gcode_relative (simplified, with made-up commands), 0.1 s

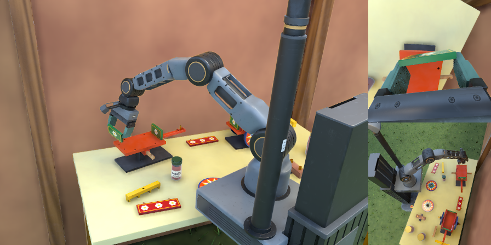R 635 219 932, 17 26 -95, 95 22 23, 79. Base. Camera -498 811 1585, 70 -57 -44, -62 -79 4

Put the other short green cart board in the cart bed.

G91 G1 X-0.8 Y-7.1 Z-5.7 A3.4 B3.5 C-3.4 S69.1
